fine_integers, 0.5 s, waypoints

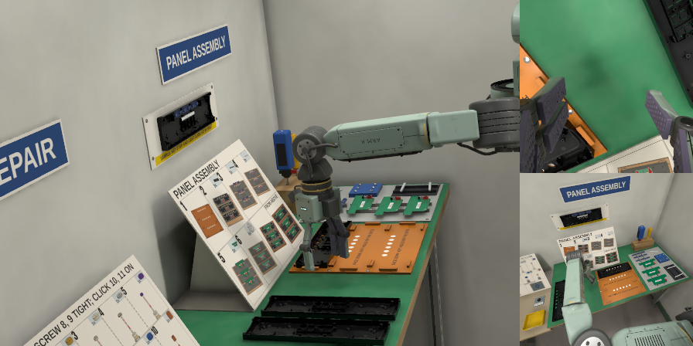R 575 414 64, 0 0 -100, 41 91 0, 78. Base. Camera -59 1842 694, 45 -85 -27, -89 -44 -13
57480,41385,6441,-6643,-30694,-36,7756,0,0,0

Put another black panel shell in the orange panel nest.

52750,52536,6867,1974,-31360,-3,7756,-27,9,0
